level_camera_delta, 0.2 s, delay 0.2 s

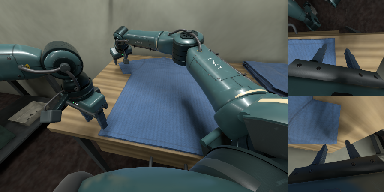R -148 293 657, -24 80 54, -83 12 -55, 56. L -158 301 209, 1 100 0, -89 1 45, 56. Base. Head -30 42. Camera 1128, 0 67 74, 100 0 0

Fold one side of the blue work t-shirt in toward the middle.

R495505525508529514496 L521505501500480500496 B500500500
